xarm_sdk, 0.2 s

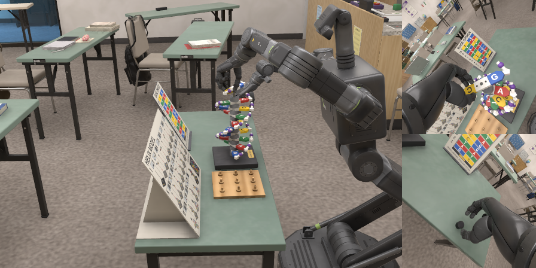R 386 -440 60, -1 0 -100, 98 21 -1, 38, tips 15 20 124, 24 73 125, 6 73 125, -10 40 66, -21 39 59. L 479 -3 316, -1 -3 -100, -87 50 0, 21, tips 15 -28 124, 24 -63 126, 6 -64 125, -10 -43 56, -22 -42 51. Base. Camera 553 1537 821, 2 -91 -41, -100 -1 -3
right.set_servo_cartesian([386.4, -439.9, 60.3, -179.6, -0.1, 101.9])
right.set_gripper_position(338)
right.move_thumb(15.1, 20.0, 124.3)
right.move_index(24.0, 73.3, 125.2)
right.move_middle(6.0, 73.2, 125.0)
right.move_ring(-9.8, 40.0, 65.8)
right.move_little(-21.5, 38.9, 59.3)
left.set_servo_cartesian([479.3, -2.7, 315.7, -179.8, -2.0, -119.8])
left.set_gripper_position(183)
left.move_thumb(14.6, -28.0, 124.2)
left.move_index(24.2, -62.9, 125.6)
left.move_middle(5.7, -64.4, 124.6)
left.move_ring(-10.4, -43.3, 55.6)
left.move_little(-22.0, -42.0, 51.1)
base.move(0.0, 0.0, 0.0)

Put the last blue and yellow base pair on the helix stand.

right.set_servo_cartesian([386.5, -439.9, 60.3, -179.6, -0.1, 101.9])
right.set_gripper_position(336)
right.move_thumb(15.3, 19.8, 124.2)
right.move_middle(6.0, 73.2, 124.9)
right.move_ring(-9.8, 39.9, 65.8)
right.move_little(-20.6, 38.9, 58.8)
left.set_servo_cartesian([479.4, -3.1, 310.7, -179.8, -2.0, -119.9])
left.set_gripper_position(53)
left.move_thumb(16.9, -49.9, 116.6)
left.move_index(22.4, -50.1, 121.5)
left.move_middle(5.3, -55.4, 121.1)
left.move_ring(-10.6, -43.6, 55.3)
left.move_little(-21.3, -41.2, 50.8)
base.move(0.2, -0.1, 0.0)
